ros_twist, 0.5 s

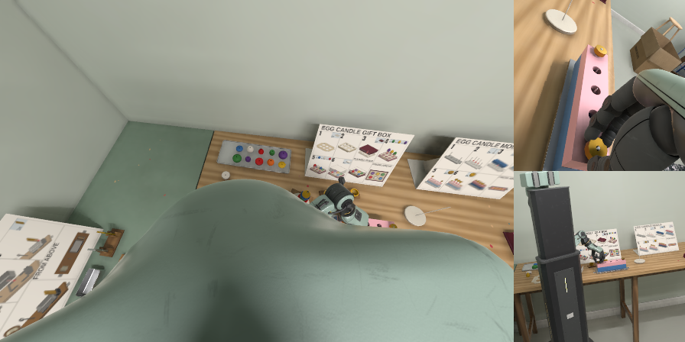R 136 -433 901, 0 -1 -100, -63 -77 0, 15, tips 13 38 148, 31 69 150, 9 74 150, -13 49 73. Base. Camera 92 -15 1684, 43 -10 -90, -23 -97 0

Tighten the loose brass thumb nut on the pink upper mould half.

twist: {linear: {x: 0.001, y: 0.000, z: 0.001}, angular: {x: 0.00, y: 0.00, z: -0.56}}
gripper: {position: 0.000}
thumb: {thumb_x: 0.007, thumb_y: 0.002, thumb_z: -0.002}
index: {index_x: 0.000, index_y: 0.000, index_z: 0.000}
middle: {middle_x: -0.001, middle_y: -0.002, middle_z: -0.002}
ring: {ring_x: 0.000, ring_y: 0.003, ring_z: -0.007}
cmd_vel: {linear: {x: 0.000, y: 0.000}, angular: {z: 0.000}}
